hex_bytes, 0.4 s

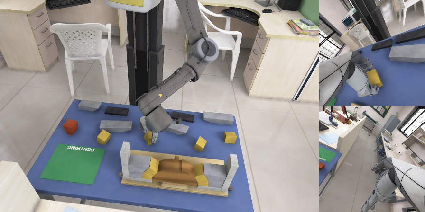R -647 304 986, 0 100 0, -39 0 -92, 104, tips 9 -10 133, 25 112 135, 7 113 135, -11 113 131. L -8 770 676, 0 100 0, 41 0 -91, 42, tips 14 -20 134, 26 -79 135, 7 -79 135, -11 -45 61. Base. Camera 799, 3 66 75, 100 -4 0

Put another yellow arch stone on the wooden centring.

80080080080080080000080080080080080080080080080080080080080380979C800800800BC08008008008008008008008008008007F17F1800800800
